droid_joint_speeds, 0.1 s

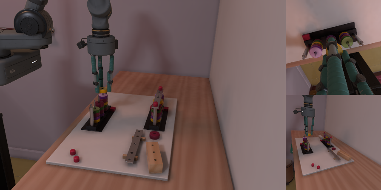R joints -27 12 16 144 -6 24 -21, 421 128 155, 0 0 -100, 49 -87 0, 37. Torso joints 892. Base. Camera 722 -754 504, -15 91 -38, 98 17 3

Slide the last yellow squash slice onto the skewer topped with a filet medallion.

[-0.03, 0.01, 0.03, 0.04, 0.02, -0.08, 0.04, 0.76, 0.000, 0.000, 0.000, 0.00]
